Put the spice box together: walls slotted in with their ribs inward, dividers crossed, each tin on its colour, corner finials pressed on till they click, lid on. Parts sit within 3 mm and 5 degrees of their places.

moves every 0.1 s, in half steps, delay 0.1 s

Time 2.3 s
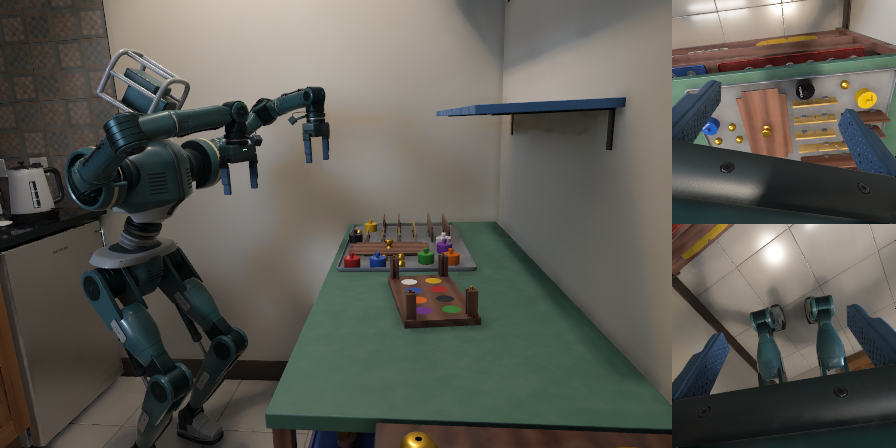C512 R433547576500600500454500411110e380503524 L484534653500600500546500589110e434489708

hold
R493500492 L497508499500502500500
R485500480 L493522498500506500500
R471500463 L484548495500510500500
R458500448 L472576492500516500500
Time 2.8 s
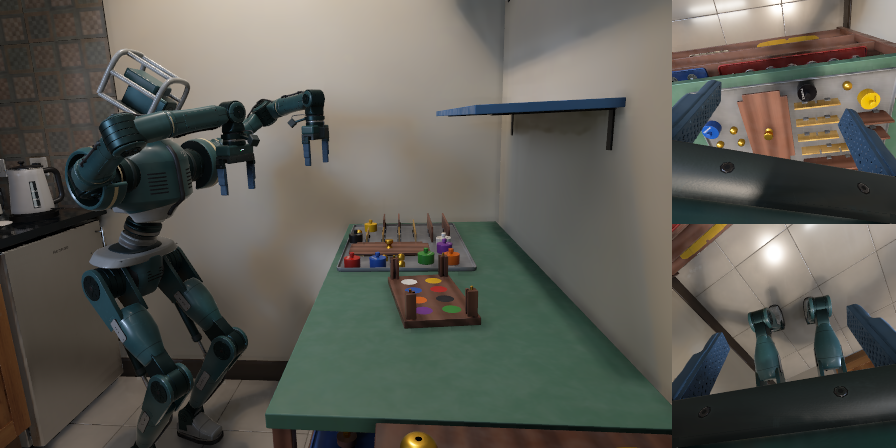C512 R429547572500600500454500411110e376503520 L482540652500600500550500587110e434491710

R453500437 L465596490500520500500
R450500434 L463606489500522500500
R449500432e433510454 L463606491500522500500
R449500432e430510459 L465600490500522500500
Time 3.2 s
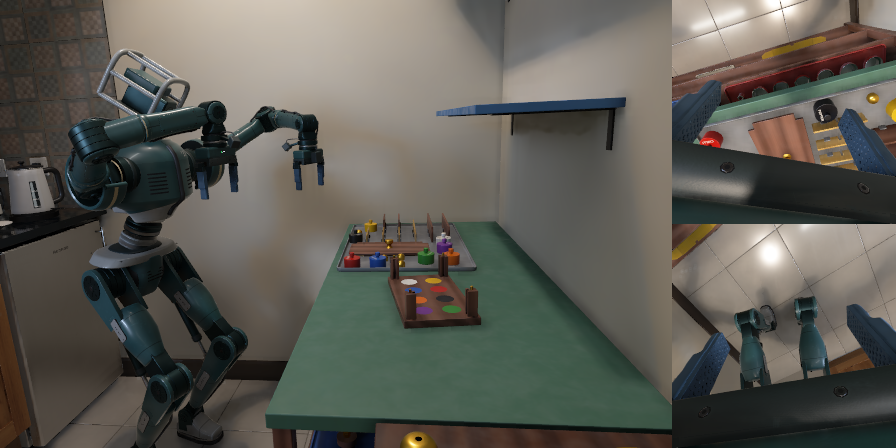C512 R418547557500600501454501411110e362506509 L474563650500600501563499578110e436498714

R450500434e432514463 L472578492498518501500
R450500434e431516467 L482550495498512501500
R450500434 L491526497
R448500435
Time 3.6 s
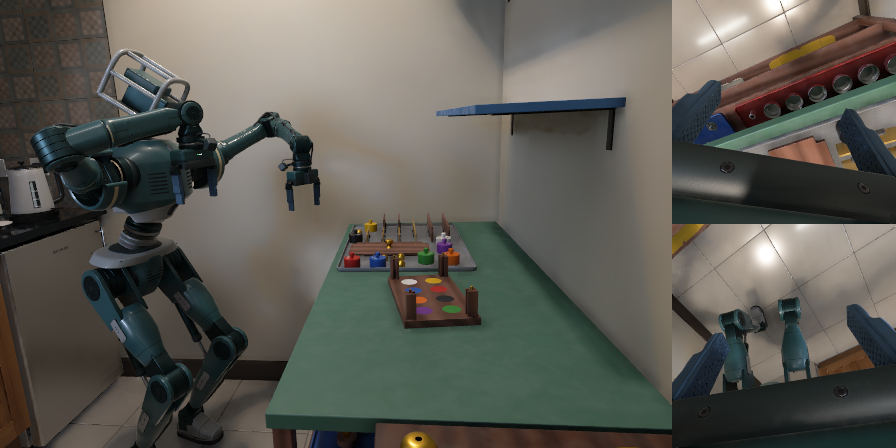C512 R407547542500600501454501411110e346510501 L469575649500600500570500571110e438502714

R450500434
R452500435
R460500446
R471500461
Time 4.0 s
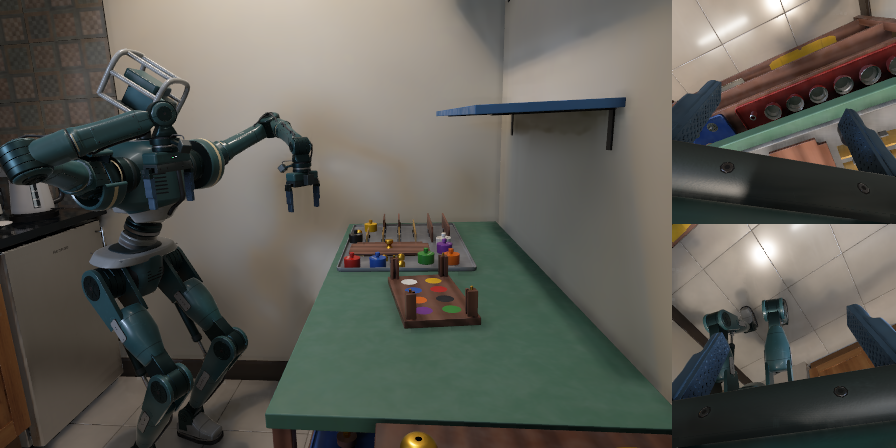C512 R397547528500600501454501411110e332515497 L469575648500600500570500571110e438502714

R483500478
hold
hold
hold
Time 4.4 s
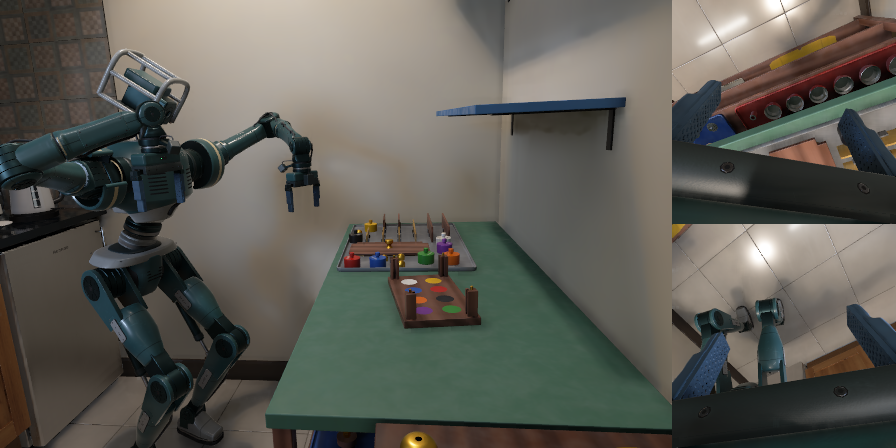C512 R394547526500600501454500411110e329516497 L469575649500600500570500571110e438502714

hold
B501500499
B506502495
B516505487
B527507478
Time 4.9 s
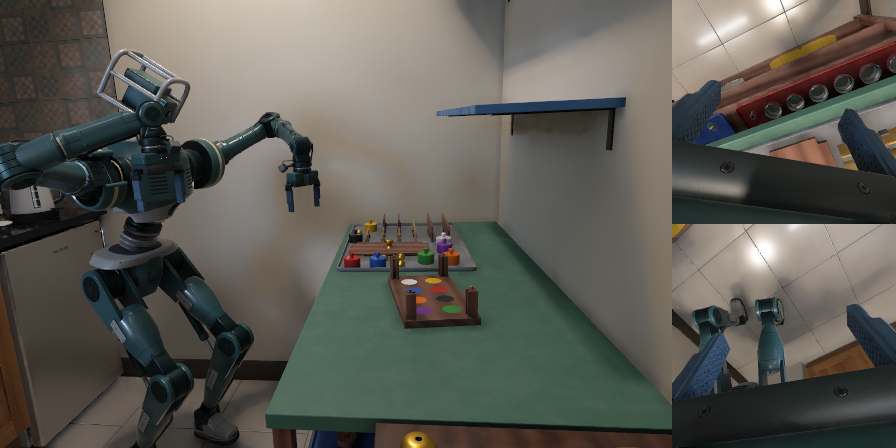C512 R395547525500600500453500412110e330516496 L471575647500600500571500571110e442502712

B538509469
B547511462
B553513457
B558514453
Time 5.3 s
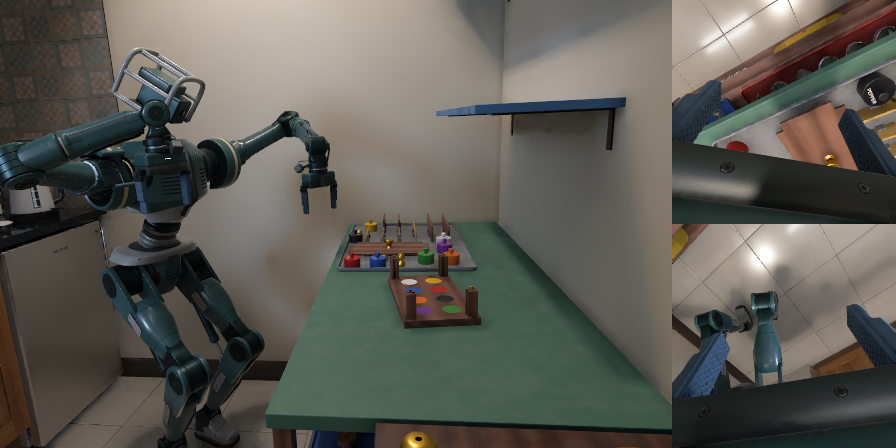C512 R402547515500600500444500417110e335516493 L490575629500600500578500563110e471502695

B561515450
B563515448
B563514449
B560513451
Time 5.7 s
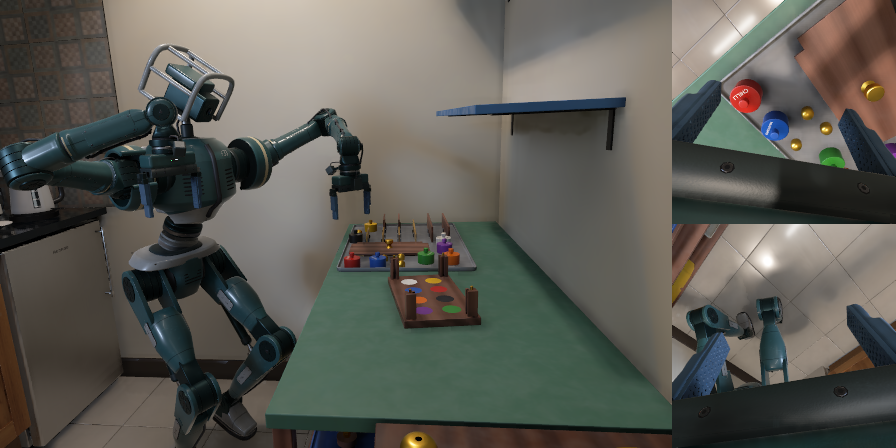C512 R411547500500600500432500427110e341516488 L516575598500600500587500550110e507502666

B555513455
B548512460
B541510466
B532508473
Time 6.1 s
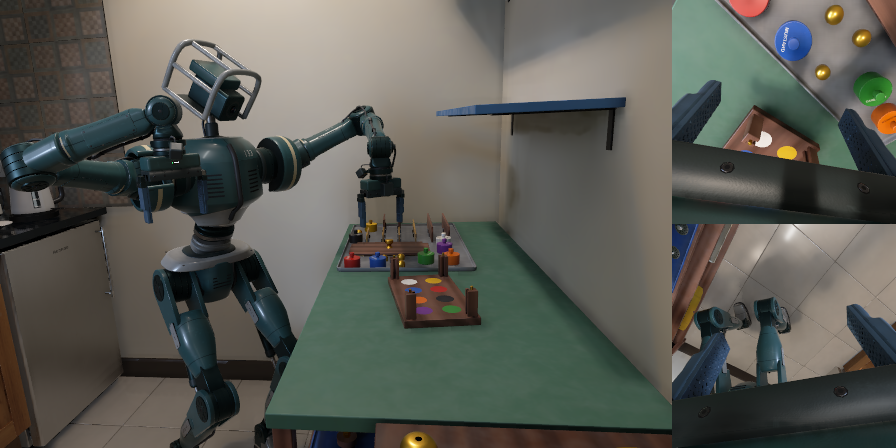C512 R417547485500600501423500436110e345516484 L534575569499600500592500538110e532502639

B522506481
B511503490
hold
hold
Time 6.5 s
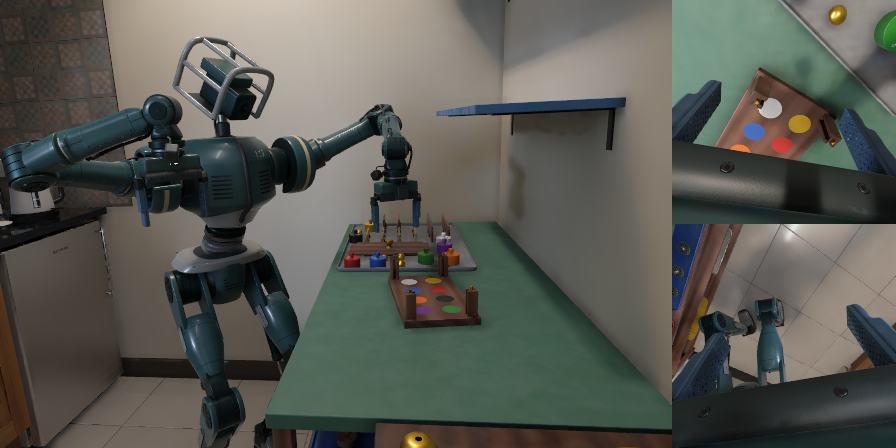C512 R418547480500600501420500440110e346516483 L539575558499600500594500533110e539502631

hold
hold
hold
hold
L504504511500502500488
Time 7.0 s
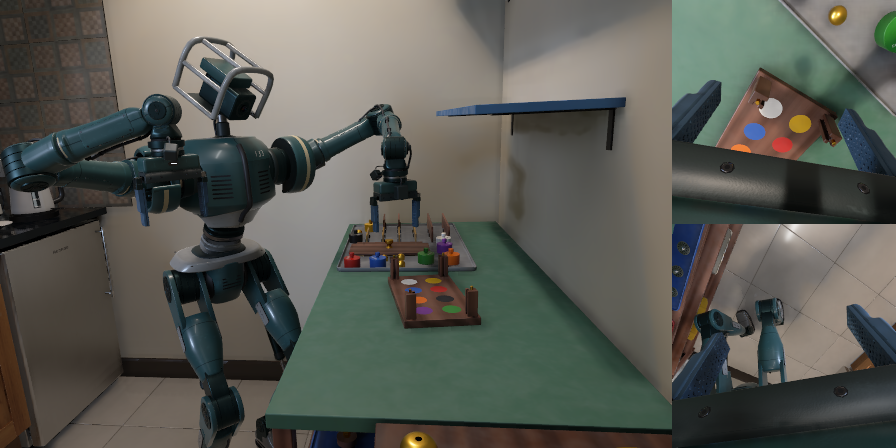C512 R417547480500600501420500440110e346516483 L539575558500600500594500534110e539502631

L510510524500502500460
L517518547500504500460
L524526568500506500460
L531532585500508500460
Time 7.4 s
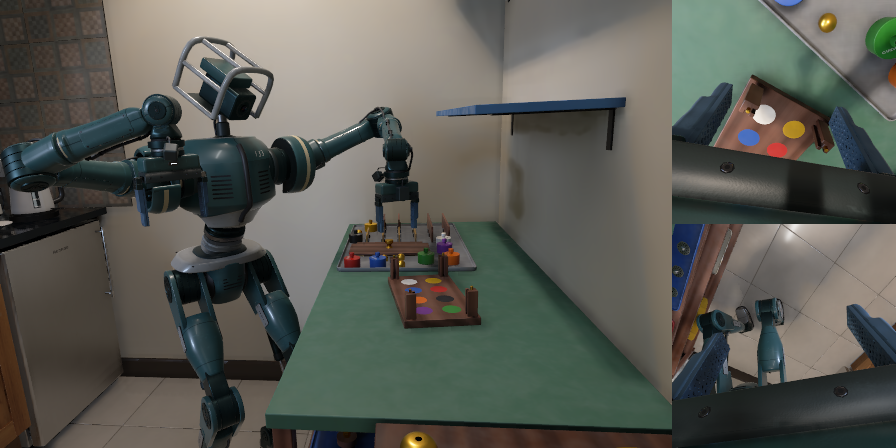C512 R417547480500600501420500440110e346516483 L541578566500600500595500531082e539508642

L533536590500510500460
L530534587502510499460
L526530576502508499462
L519522555
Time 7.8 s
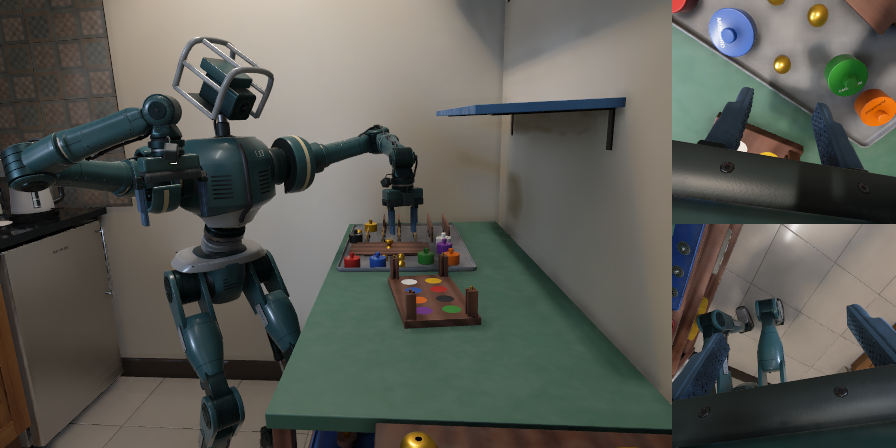C512 R417547480500600501420500440110e346516483 L548585584500600499597500524046e535526661

L511514534502504499500
L505504515
L503500503
hold
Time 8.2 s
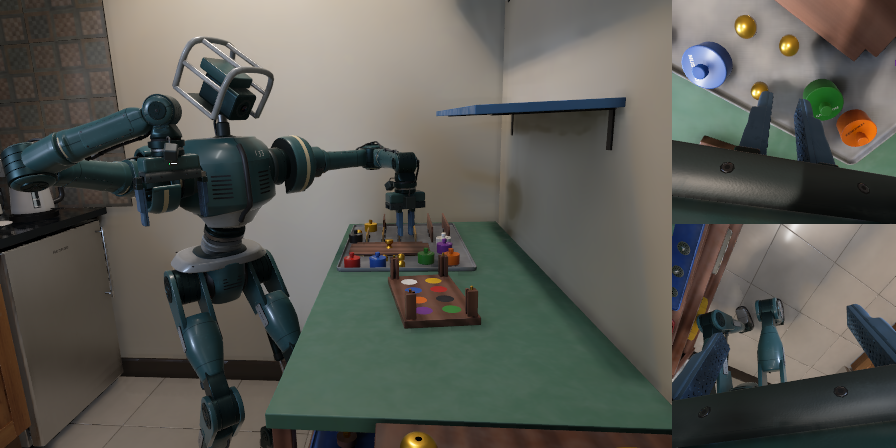C512 R417547480500600501420500440110e346516483 L550588591500600500598500522021e533533664

L500500500
hold
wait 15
L499500498
hold
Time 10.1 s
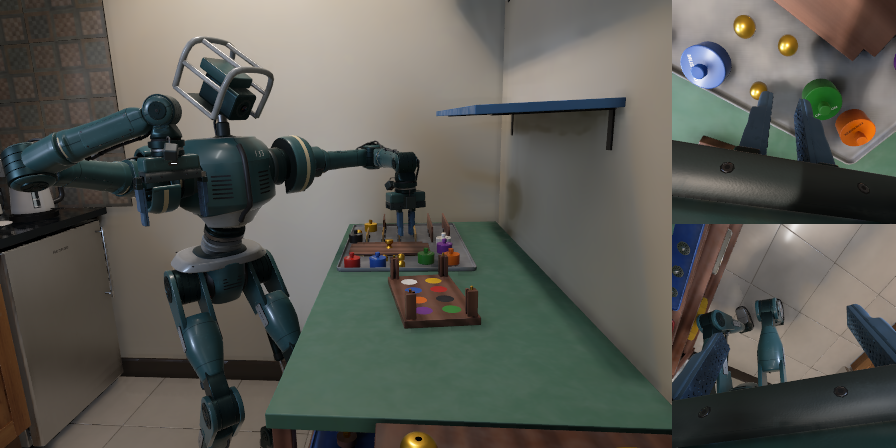C512 R417547480500600501420500440110e346516483 L550588590500600500598500522021e533533664

hold
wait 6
L499500498
L499500498500502500500
hold
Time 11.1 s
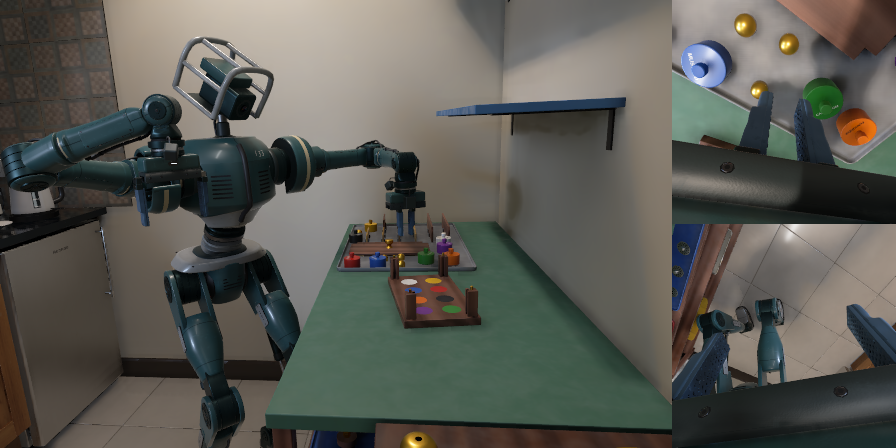C512 R417547480500600501420500440110e346516483 L550588590500600500598500522021e533532664

hold
hold
hold
L502500499
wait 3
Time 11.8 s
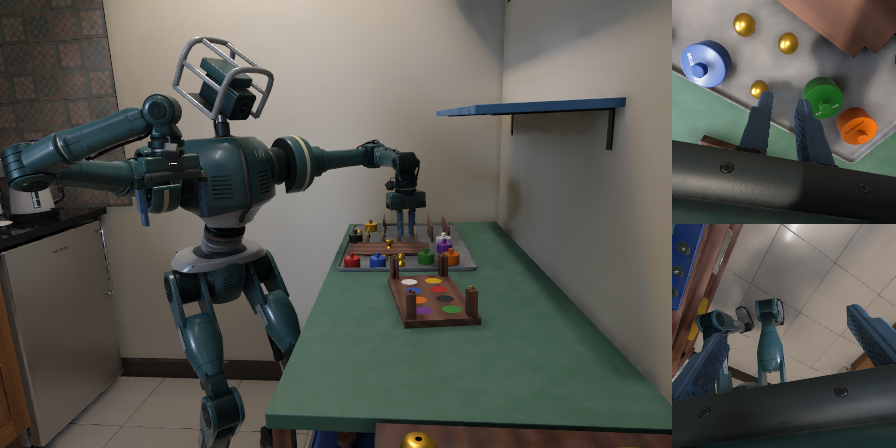C512 R417547480500600501420500440110e346516483 L551588590500600500598500521021e534532664

hold
hold
hold
L500498500
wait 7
L501502502
L499502504
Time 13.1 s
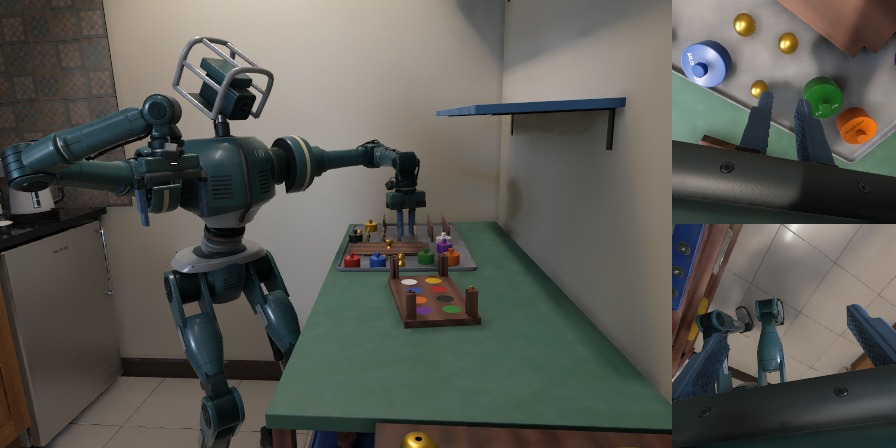C512 R417547480500600501420500440110e346516483 L551588590500600500598500521021e533532664

hold
hold
hold
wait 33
L504502513500502500500
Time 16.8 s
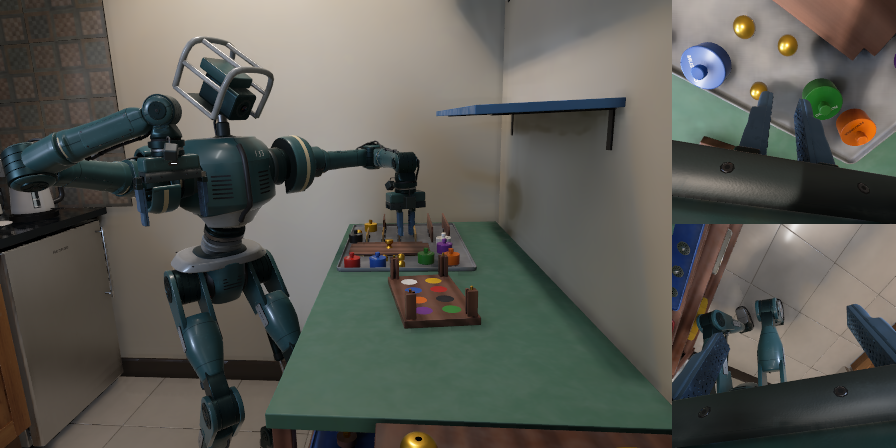C512 R417547480500600501420500440110e346516483 L550588591500600500598500521021e533533664

L511500528497504499500
L523500554496506499500
L532500576496510499500
L538502593494510500500e441578540
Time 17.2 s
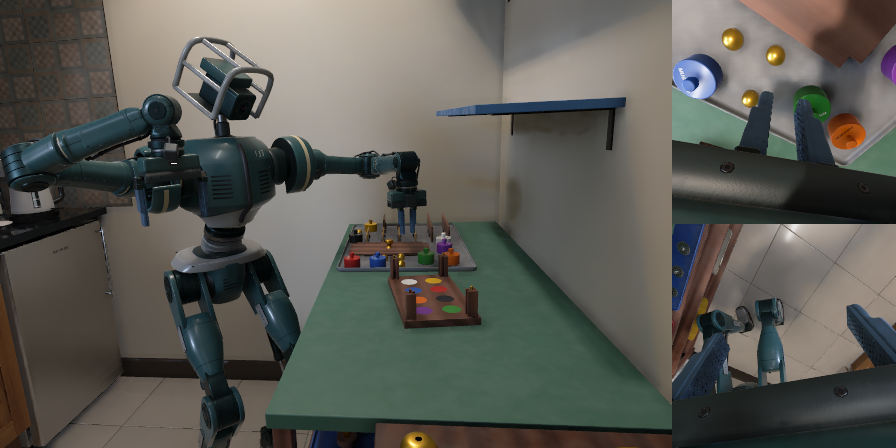C512 R417547480500600501420500440110e346516483 L554588599501600497598500517021e526552670

L541502604494510500500e442532548
L544500608496512499500e447508546
L546498605495514497500e456510533
L544498606495514497500e463516522
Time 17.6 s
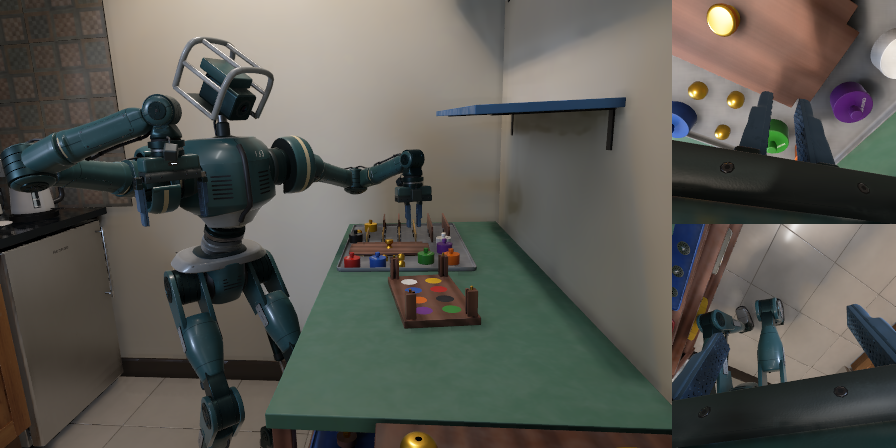C512 R417547480500600501420500440110e346516483 L564588622500600492600500509021e514558679

L544498606494512500500e471514515
L544498606494512500500e482504510
L543500604494512500500
L545500603494512500500
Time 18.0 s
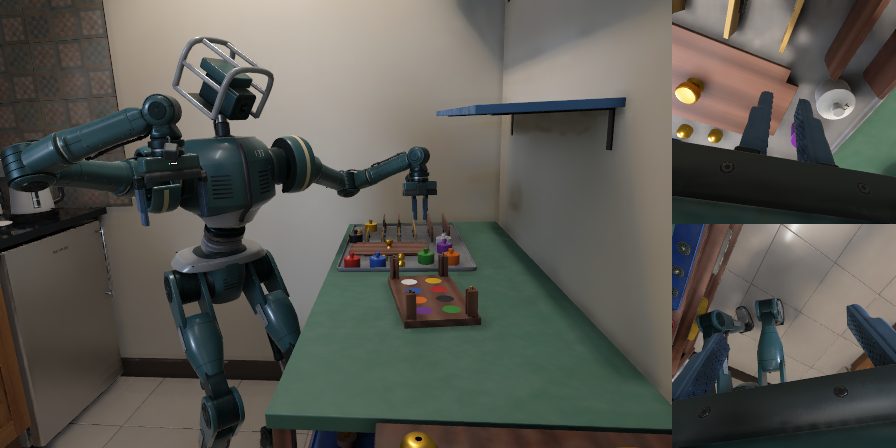C512 R417547480500600501420500440110e346516483 L573587645499599486600500499021e509559682

L545498603496514499500
L541498596496512499500
L535498585496510499500
L528498562497508499500
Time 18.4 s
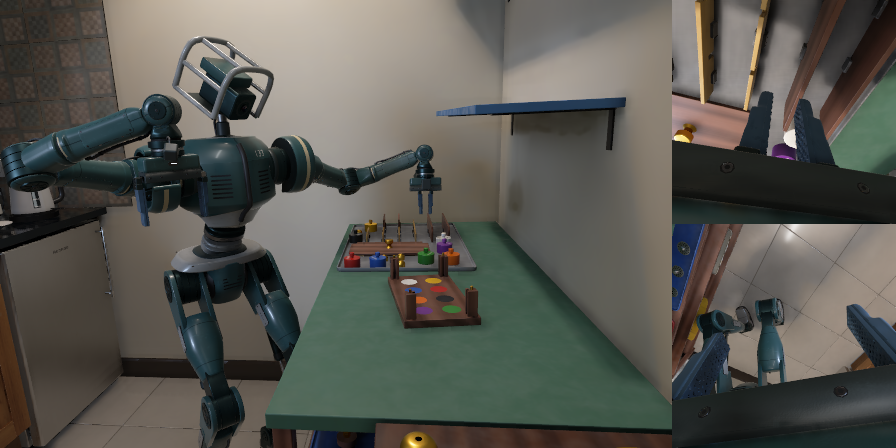C512 R417547480500600501420500440110e346516483 L582587667497598481600501490021e512555681

L518498536499506498500
L510498518
hold
hold
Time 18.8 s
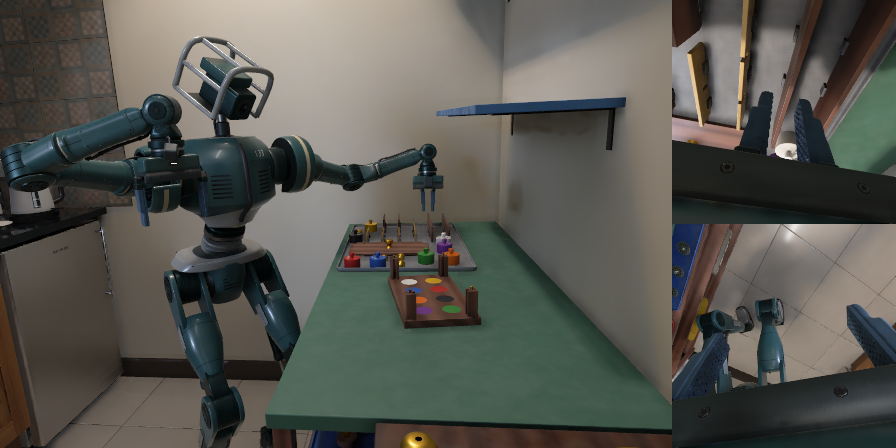C512 R417547480500600501420500440110e346516483 L585587674497598480599500487021e514553681

hold
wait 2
L501498497
hold
hold
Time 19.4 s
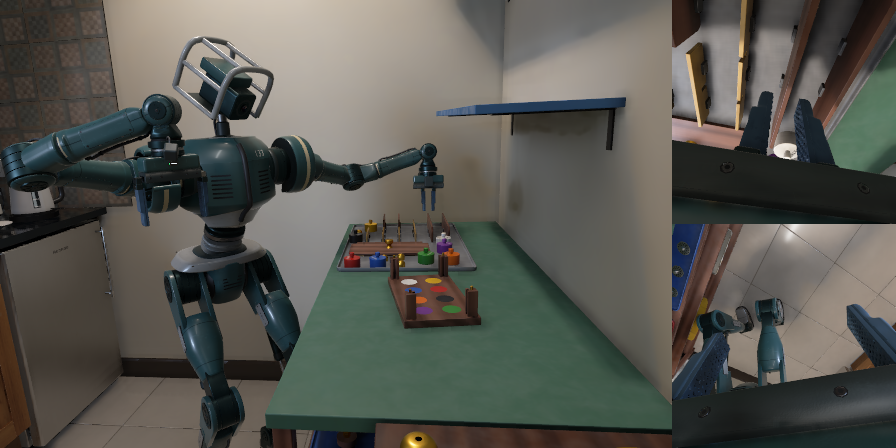C512 R417547480500600501420500440110e346516483 L585586674498598480599500487021e514553681

hold
L502516499498500501500
L504532501
L507544502
L507548502499500498500
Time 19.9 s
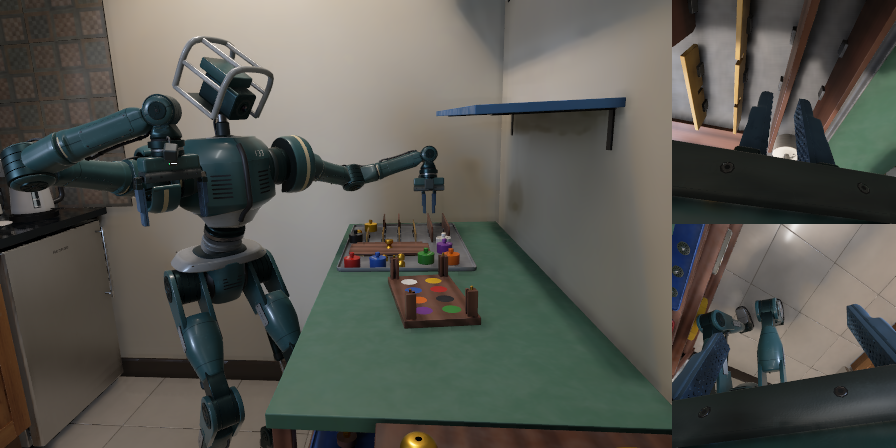C512 R417547480500600501420500440110e346516483 L586591674497598479599500487021e514554680

L503544501e495506504
L500532500
L500516500
L500506500
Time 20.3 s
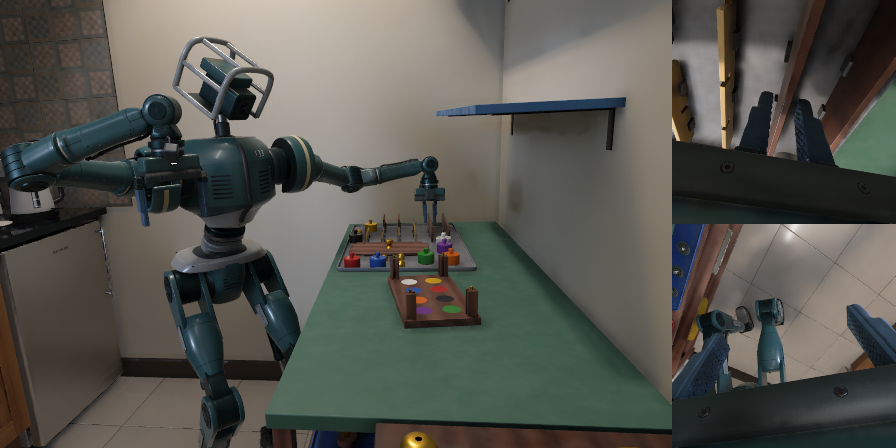C512 R417547480500600501420500440110e346516483 L587600674498598479599499487021e513556680

hold
L500500500500500500478
hold
hold
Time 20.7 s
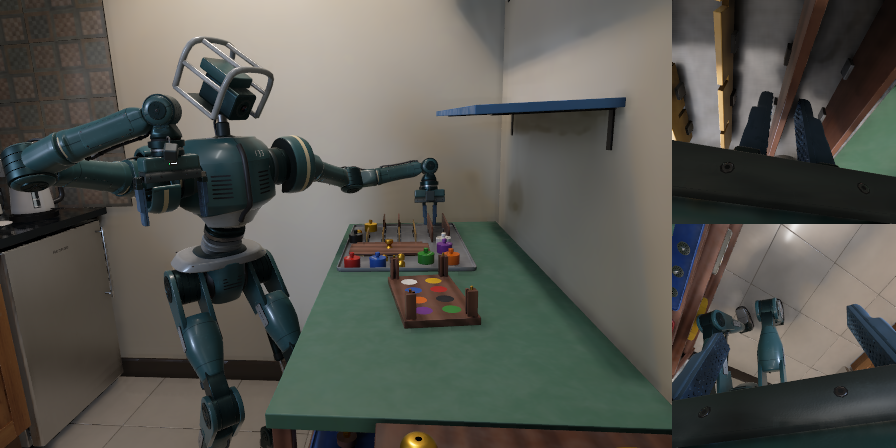C512 R417547480500600501420500440110e346516483 L587600674498598479599499487015e513556680

hold
hold
hold
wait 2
L500482500
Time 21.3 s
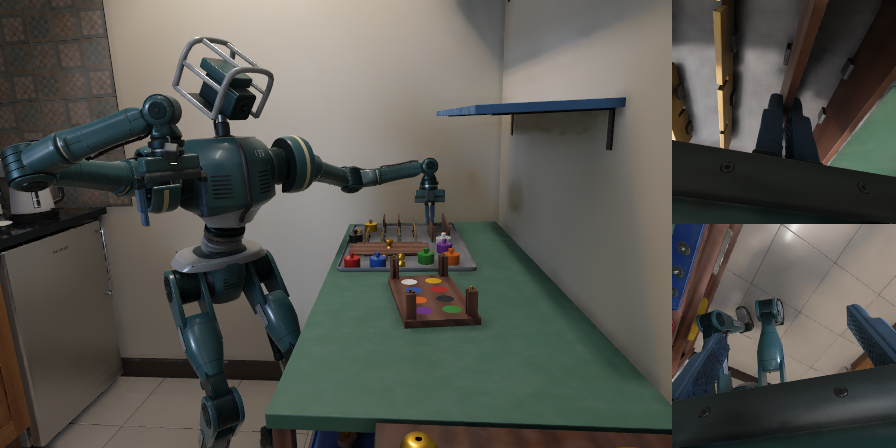C512 R417547480500600501420500440110e346516483 L587600674498598479599499487004e513556680

L499466498
L496454487
L490450469499500503500
L483462438499498503500
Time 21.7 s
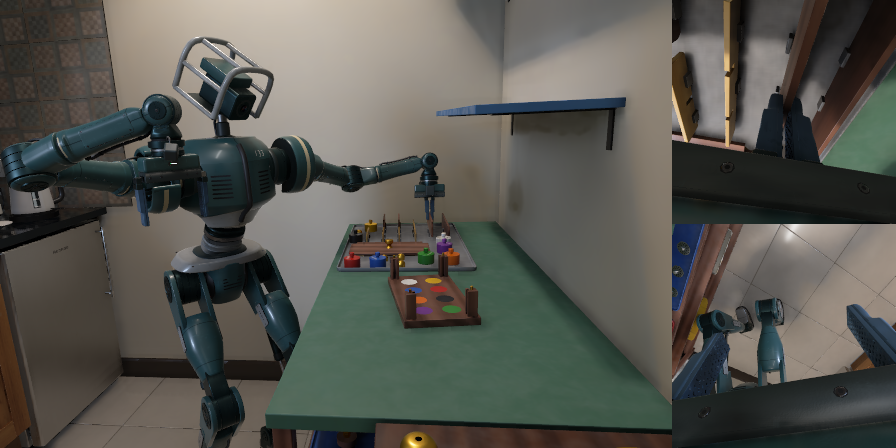C512 R417547480500600501420500440110e346516483 L586592672498598479599499487004e513554681

L475478407
L468488391500498500500
L463490384500496500500e496512499
L465490381498496501500e505502496
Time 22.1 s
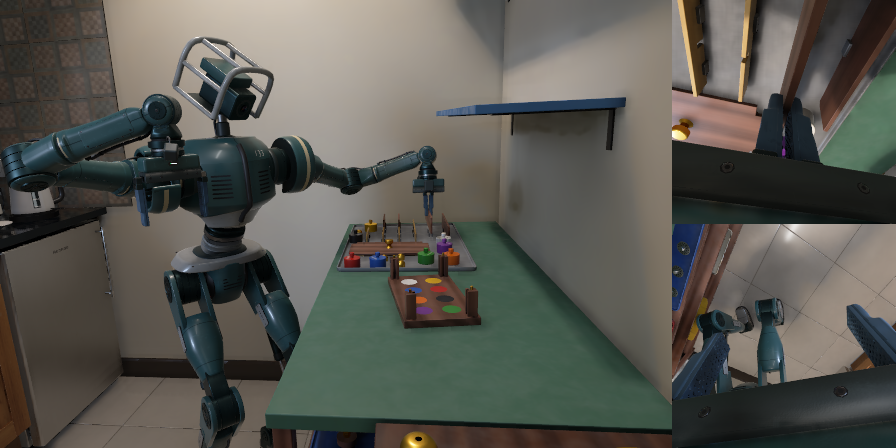C512 R417547480500600501420500440110e346516483 L580587651498598479599500489004e512558681

L465490381
L466488381498498501500
L464488379498496501500
L465488381498496501500
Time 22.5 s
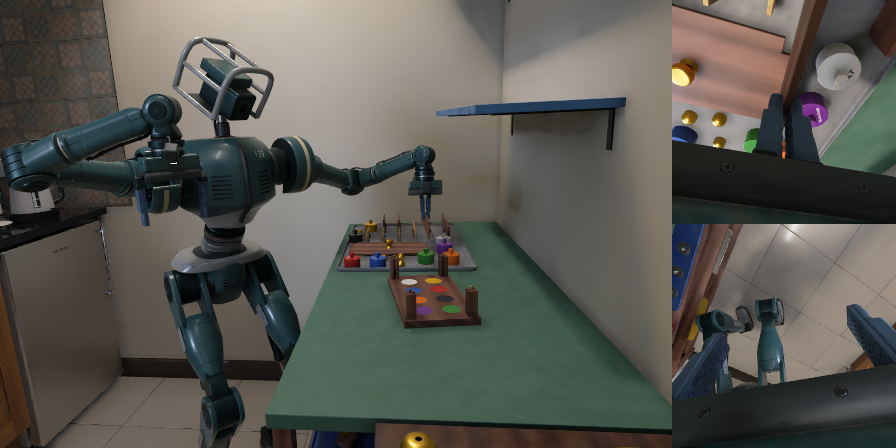C512 R417547480500600501420500440110e346516483 L572585625498598479600500491004e516556678

L466488381498496501500e543456476
L466488381e548440472
L465490381498498501500
L465488381498496501500
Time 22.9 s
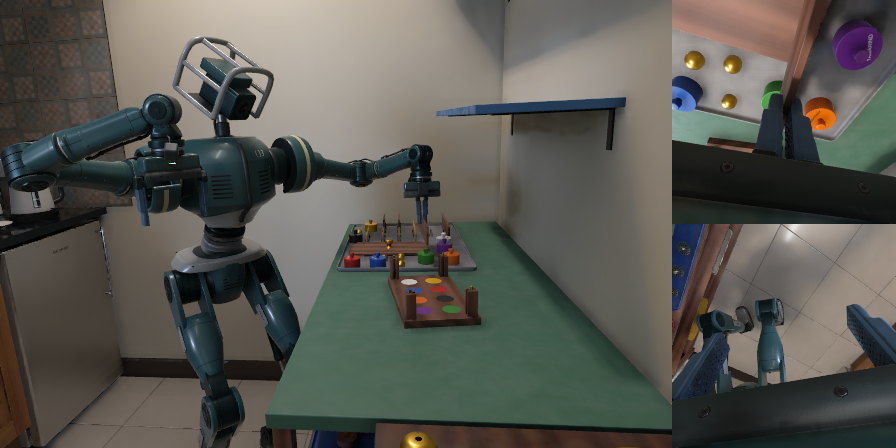C512 R417547480500600500420500440110e346516483 L564583599499598479600500493004e527544671

L466486381
L466488381498496501500
L466488381
L466488381498496501500e533414399
